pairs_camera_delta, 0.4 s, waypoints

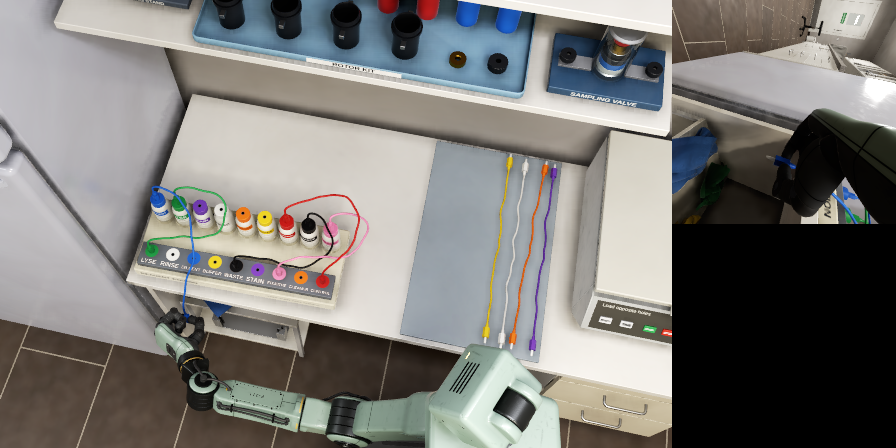R -374 226 1932, 21 -61 76, -97 -20 11, 0, tips 22 41 128, 25 67 130, 8 54 76, -13 51 67. Base. Camera 2530, -2 -41 -91

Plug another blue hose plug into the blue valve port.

position x=+4 y=-73 z=-139 rotation rx=+8.3 ry=-3.2 rz=+0.7 grip=-1 thumb thumb_x=+4 thumb_y=+24 thumb_z=-14 index index_x=+5 index_y=-23 index_z=-16 middle middle_x=+0 middle_y=-1 middle_z=+0 ring ring_x=+0 ring_y=+0 ring_z=+0 | base forward=+0 left=+0 turn_left=+0.0
